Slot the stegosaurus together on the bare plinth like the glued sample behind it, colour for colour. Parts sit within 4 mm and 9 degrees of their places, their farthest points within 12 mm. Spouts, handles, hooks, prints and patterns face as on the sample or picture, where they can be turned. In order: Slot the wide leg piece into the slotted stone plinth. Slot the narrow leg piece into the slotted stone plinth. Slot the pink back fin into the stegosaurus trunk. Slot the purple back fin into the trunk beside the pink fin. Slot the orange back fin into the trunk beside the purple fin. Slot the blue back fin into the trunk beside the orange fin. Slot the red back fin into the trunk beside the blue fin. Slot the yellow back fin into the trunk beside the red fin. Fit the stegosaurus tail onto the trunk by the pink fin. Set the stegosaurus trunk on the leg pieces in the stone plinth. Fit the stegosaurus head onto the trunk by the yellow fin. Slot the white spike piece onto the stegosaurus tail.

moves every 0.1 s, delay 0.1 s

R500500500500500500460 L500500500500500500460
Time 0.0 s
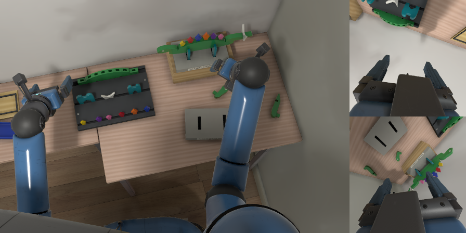C572 R538769368490592537414473543094e529745274 L409775364501567574404520483094e415749242

R500500500499506502460 L500500500500496495460
R500499500498514506460 L500499500500489488460
R500499500498523510500 L500499500500481480500
R500500500497531512460 L500500500500476474460
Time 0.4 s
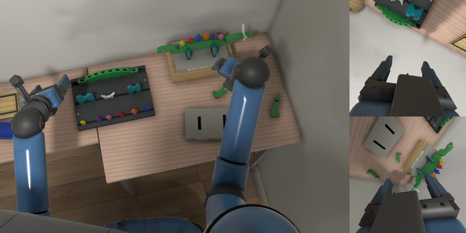C572 R538769369489592537423469556081e529745274 L409774364501567574410532472073e415749243

R500500499496530512460 L500500499500474471461
R500500499497525510468 L500500499499473470500
R494500499497516507500 L500500500499472469500
R483500497497506504500 L500500500500472470500
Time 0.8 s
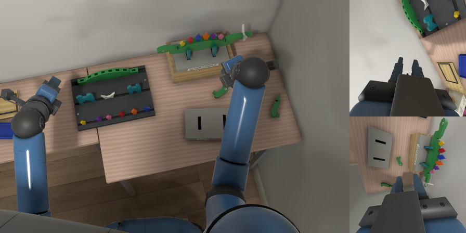C572 R537769368489592537460462583028e529745274 L409775364501567574458567439026e415749243

R473500495496501503500 L500500500500476473500
R465500494494500504500 L500499500500481478500
R458500493492500505500 L498500496498486484500
R453500492492499505500 L497501491496492491500
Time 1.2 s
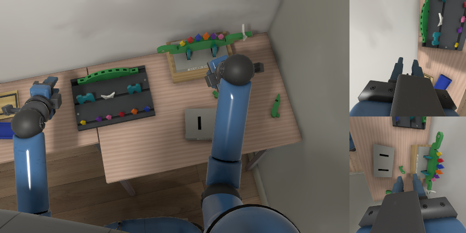C572 R525769366485594530463466587028e527745275 L409775364501567574499574433026e415750242

R451500491492499505500 L496501485494495493500
R450500490491499506500 L494501481492494492500
R450500490491500506500 L493502477491493491500
R450500491491500505500 L493502474490493489500
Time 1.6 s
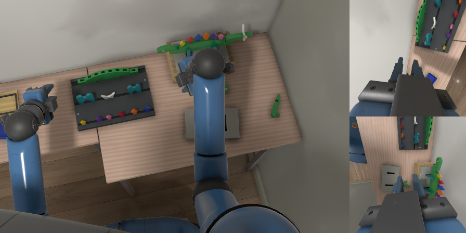C572 R500769362477596516465476591028e520743279 L407775356503575566517564425026e415750240

R451500491492499505500 L492503472489493488500
R451499491492499506500 L492503473488492489500
R450499491491499506500 L493502473488492489500
R450500491491500506500 L493502473489492489500
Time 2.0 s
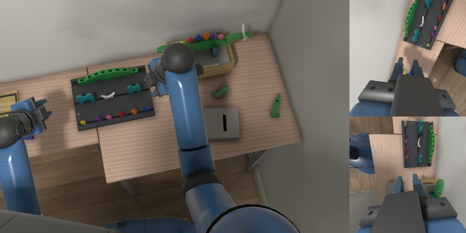C572 R481769358470595505465485592028e516742282 L404776345509583554534548420026e415750238

R450499491492500506500 L493502473489492489500
R451499491492499506500 L493502472489493489500
R455499492492499505500 L493501472489493489500
R461499493493500504500 L493501473488492488500
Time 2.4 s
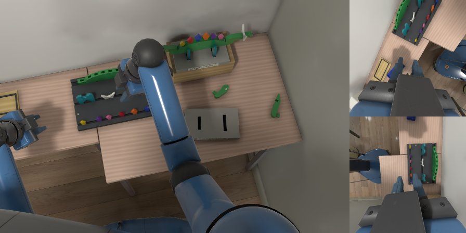C572 R459769354462592492465494594028e509738286 L401777333519589542551528418026e416750237

R468499494495500504500 L494501476489493489500
R476499495496500503500 L495501479491494491500
R485499498497500502500 L496501482492495493500
R494499499 L497500486494496494500
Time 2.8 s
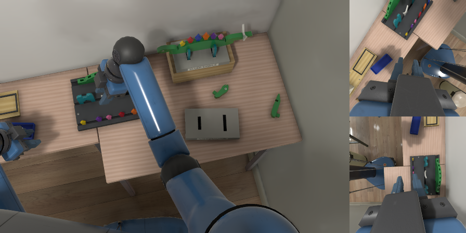C572 R445769352458589484465500594028e502735290 L398778321530591529563505422026e416750237

L498500491496497497500
L500500496498499499500
hold
hold
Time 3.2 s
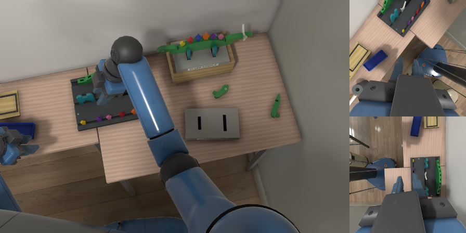C572 R445769352458589484465500594028e502735290 L397778319532591527565500424026e416750237

hold
B503504495
B510514483
B518525469
B522531462
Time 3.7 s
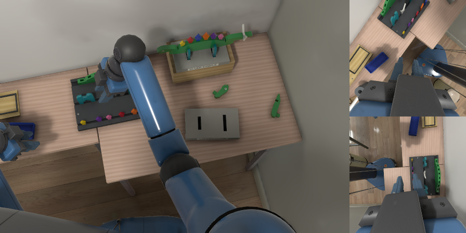C572 R447768355456589487470500595028e500735292 L398777325533591526561501420026e411750243

B521529465
B515520476
hold
hold
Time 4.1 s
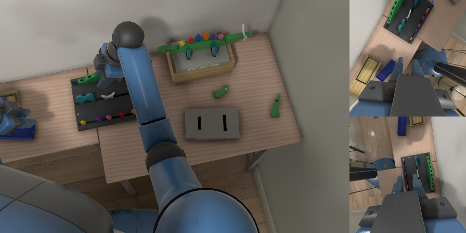C572 R444770366457589489477501597028e496735296 L393779339536591522554499416026e403750254

L508494492
hold
hold
hold
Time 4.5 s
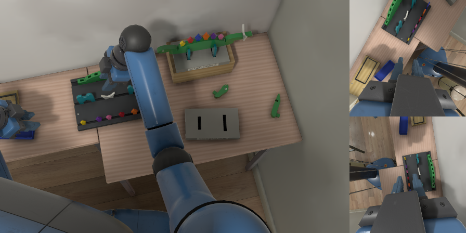C572 R449768362456589490477500597028e497735295 L397777336535591523555500416026e404750253

hold
hold
hold
hold
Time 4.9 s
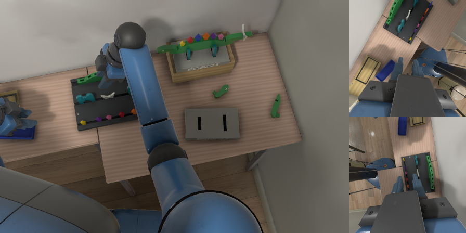C572 R446769364456589489477501597028e496735296 L395778338536591523555499416026e403750254

L502499498
R500504500e500505500 L500504500e500505500
R498512501e500512500 L498512501e500512500
R498519502e500518500 L498519501e500518500
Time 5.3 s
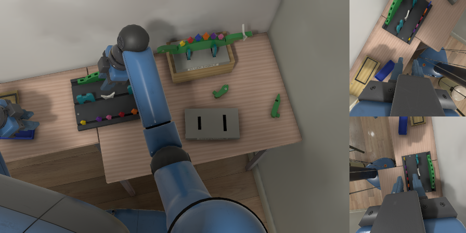C572 R447770363456589490477500597028e496736295 L396779337535591523555500416026e403750253

R499523501e500520500 L499523501e500520499
R501525500e500521499 L501525500e501520498
R501522498e500520499 L502522499e500520499
R501520499e500520500 L501519499e500520500
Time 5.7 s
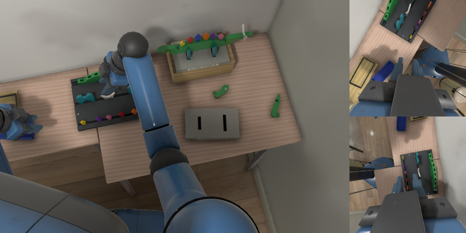C572 R447782364456589489477500597028e496746295 L396791337535591523555500416026e404761253

R500519500e500520500 L500518500e500520500
R500519500e500520500 L499519500e500520500
R499519500e500520500 L499519500e500520500
R500520500e500520500 L500520500e500520500
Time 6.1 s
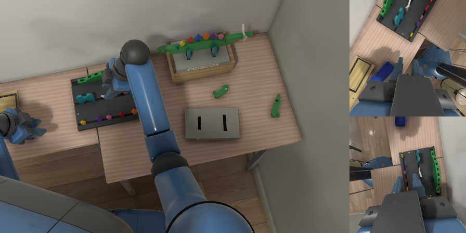C572 R447791363456589489477500597028e496755295 L395800337535591523555500416026e404770253

R500519500e500520500 L501519500e500520500
R501519500e500520500 L500519499e500520500
R500518500e500520500 L500519499e500520500
R500516500e500520501 L500516500e500520501
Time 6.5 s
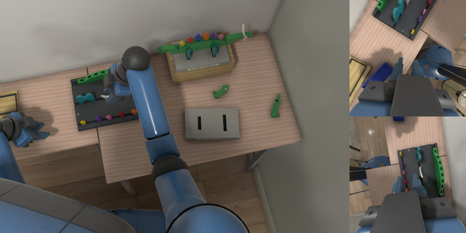C572 R447799364456589489477500597028e496762295 L395808337535591523555500416026e404777253

R500510500e500516501 L500510500e499516502
L500503500
hold
hold
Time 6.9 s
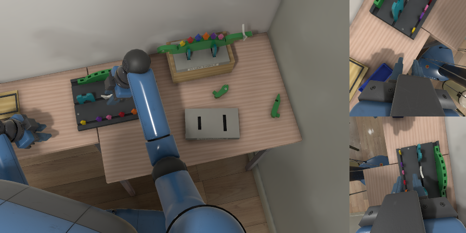C572 R447802364456589489477500597028e496768296 L395811337535591523555500416026e403783254

hold
hold
R491503502
R482505504
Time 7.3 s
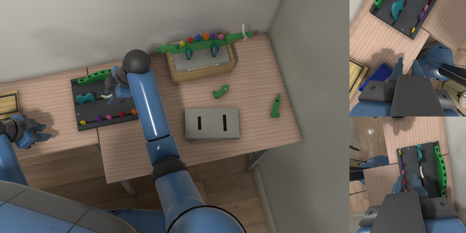C572 R447802364456589490477500597028e496768296 L396811337535591523555500416026e403783253

R474505506
R468505508
R463506509
R461507509
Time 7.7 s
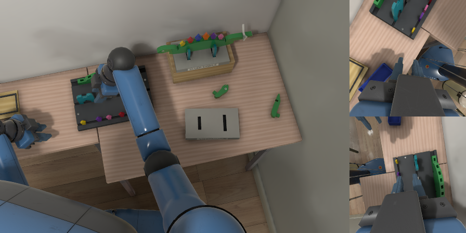C572 R432805367456589489477501597028e489763301 L395811337535591523555500416026e403783253

R466509508
R474512507501501500500
R485515504
R494515501
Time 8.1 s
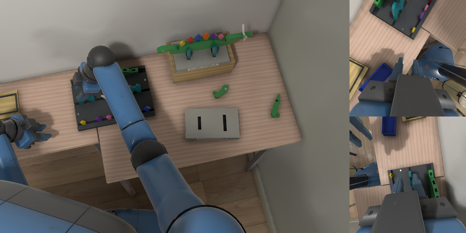C572 R420811370456589490478500597028e482757305 L395811337535591523555500416026e403783253

R498509501
hold
hold
hold
R501508500
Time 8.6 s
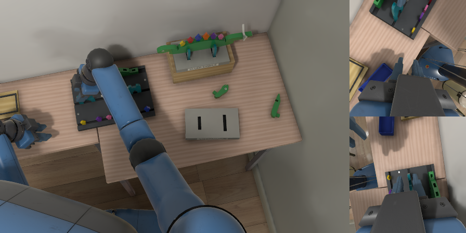C572 R419813370456589490478500598028e482756305 L396811337535591523555500416026e403783253

R501516501500500501500
R502519502
R502519502500501500500
R501517501
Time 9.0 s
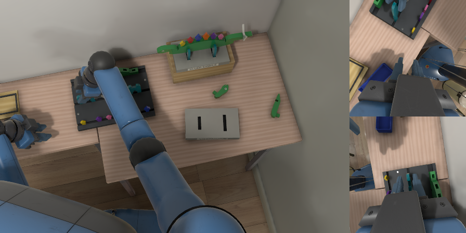C572 R420819371455589490478500597028e482756306 L395811337535591523555500416026e403783253

R500513500500500500472
R500508500
R500503500
hold
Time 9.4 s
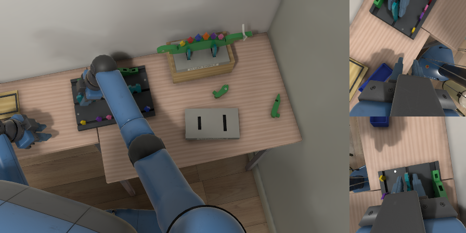C572 R420825371456589490478500598027e481754308 L395811337535591523555500416026e403783253

hold
hold
hold
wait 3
R501492499500501500500
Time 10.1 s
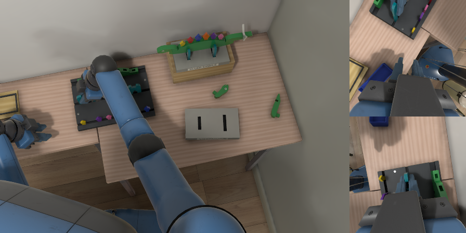C572 R420825371456589490478500598011e481754308 L395811337535591523555500416026e403783253

R502484499500502500500
R507483497500505500500
R513485494499509500500
R521485491499512501500
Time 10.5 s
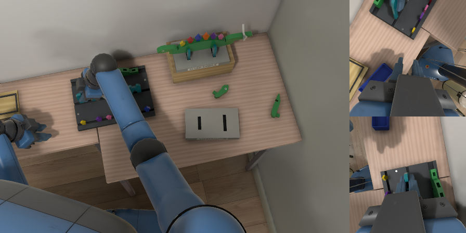C572 R421820371455589492482500598011e483758304 L395811337535591523555500416026e403783253

R528485489499515501500
R533486487499517500500
R536487488499517500500
R538489488498518500500
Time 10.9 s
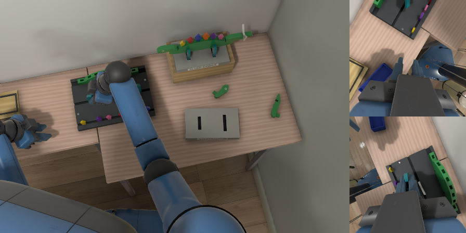C572 R433813366454589501505501600011e492769292 L396811337535591523555500416026e403783253

R539490489498518500500
R540491490499518499500
R542491491499518499500
R543492491499518499500
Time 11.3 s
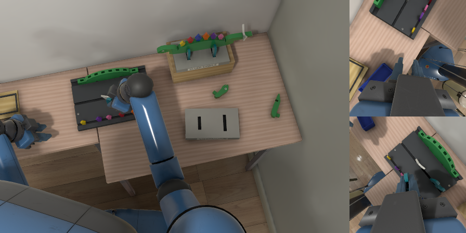C572 R453808361457589514535503594011e502778278 L395811337535591523555500416026e403783253

R543494491499519500500
R544495492499519500500
R546495493499518499500
R547496493500518499500
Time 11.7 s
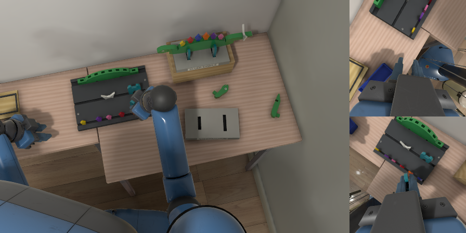C572 R470805357461589523558504582011e507780270 L396811337535591523555500416026e403783253

R548497494500518499500
R549499494500518499500
R549500495500518499500
R551501496500518498500
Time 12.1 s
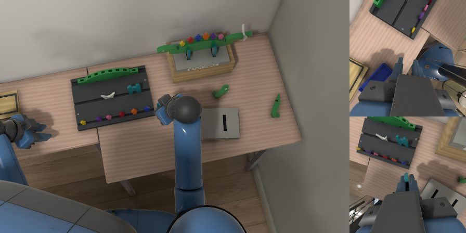C572 R494804354471590534580503560011e512782260 L395811337535591523555500416026e403783253

R552503496500518498500
R552505497501519499500
R553507499501519499500
R553510499501518499500
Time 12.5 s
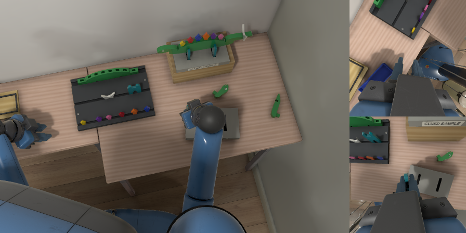C572 R514805353481590540592502538011e513783256 L395811337535591523555500416026e403783253

R552513501501518499500
R546518502501517499500
R537520503501514499500
R523521502501510499500
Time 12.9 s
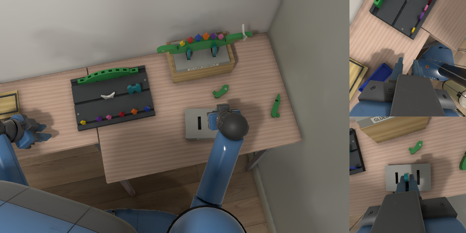C572 R539812353495589545600501509011e514783255 L396811337535591523555500416026e403783253

R511519501501506499500
R503511500
R500503500
hold
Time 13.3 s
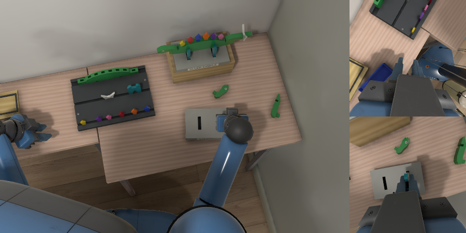C572 R543819353499589546600500502011e514783254 L395811337535591523555500416026e403783253

hold
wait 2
R499499501
hold
hold
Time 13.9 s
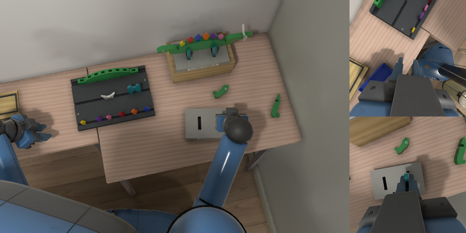C572 R543819354499589546600500502011e514783254 L396811337535591523555500416026e403783253

hold
R500501501
R500503502
R500504502
R500505502
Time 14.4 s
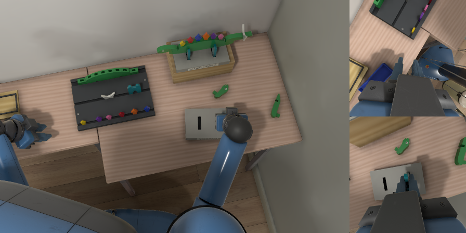C572 R543819354499589546600500502011e514783255 L396811337535591523555500416026e403783253

R500505501
R500504500
R500505499
R500505499
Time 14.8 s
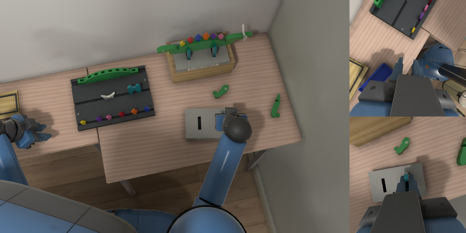C572 R543822355499589546600500502011e514783255 L396811337535591523555500416026e403783253

R500506499
R500507500
R500507500
R500506500
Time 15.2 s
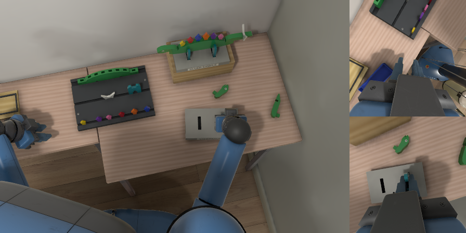C572 R543824355499589546600500502011e514783254 L395811337535591523555500416026e403783253

R500506500
R500506500
R500507500
hold
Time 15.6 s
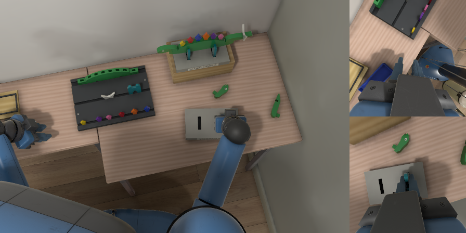C572 R543826355499589546600500502011e514783254 L395811337535591523555500416026e403783253

hold
R500504500500500500517
R500501500
R500500500
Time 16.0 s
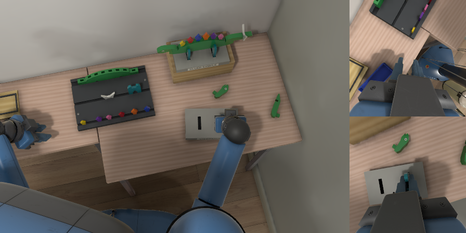C572 R543826355499589546600500502011e514783254 L395811337535591523555500416026e403783253

hold
hold
hold
hold
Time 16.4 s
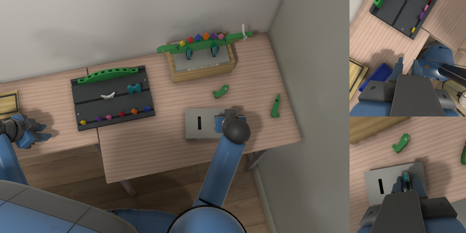C572 R543826355499589546600500502028e514783254 L395811337535591523555500416026e403783253

hold
R500489500
R499477500
R498468502499497500500
R495464505499493499500
